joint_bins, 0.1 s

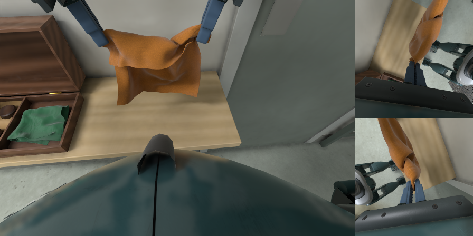R joints 97 34 -64 106 106 -103 -1, 401 -82 1147, 5 24 -97, 98 -19 0, 8. L joints 110 42 -79 107 114 -93 -8, 401 107 1150, 5 -25 -97, -98 -20 0, 3. Torso joints 389. Base. Head -5 55. Camera 101 -6 1306, 57 -5 -82, -9 -100 0

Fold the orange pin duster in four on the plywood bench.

128 128 128 128 128 128 128 10 128 128 128 128 128 128 128 10 128 128 128 128 128 128
